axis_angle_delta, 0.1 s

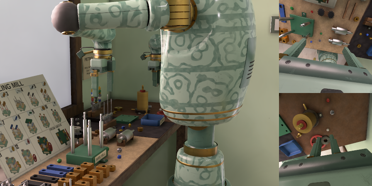R 367 -535 148, -1 0 -100, -6 -100 0, 25. L 346 118 220, 1 1 -100, 2 -100 -1, 110. Base. Camera -320 1424 491, 36 -91 -19, -93 -37 1

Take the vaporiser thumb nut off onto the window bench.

right position: -3.2 -3.3 -2.3; rotation: 0.00 0.00 -1.00 15.0; gripper: 0.0
left position: 0.0 0.0 0.0
base: 0.0 0.0 0.0
